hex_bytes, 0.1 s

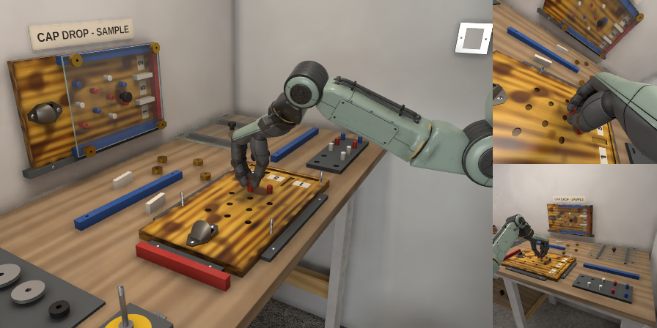R 11 388 837, -1 100 0, -69 -1 72, 3, tips 20 45 148, 30 66 150, 7 66 149, -14 52 67. Base. Camera 455, 0 39 92, 100 0 0

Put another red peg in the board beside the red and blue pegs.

7FC802815800800800FFF800800800800800800800800800800800800800800800
